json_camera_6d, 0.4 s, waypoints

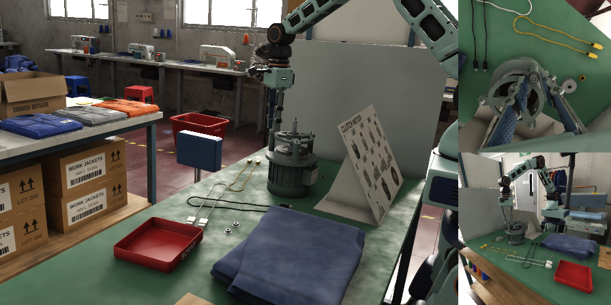R 146 -94 1310, -5 95 31, -29 -31 90, 28. Base. Camera 520, 5 -95 -31
{"arm": {"position": [0.146, -0.094, 1.310], "rotation": [-0.954, 0.047, -0.295, -0.295, -0.309, 0.904], "gripper": 0.028}, "base": [0.000, 0.000, 0.000]}

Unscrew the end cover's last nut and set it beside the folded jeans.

{"arm": {"position": [0.146, -0.093, 1.310], "rotation": [-0.828, -0.211, 0.520, 0.559, -0.230, 0.796], "gripper": 0.028}, "base": [0.000, 0.000, 0.000]}
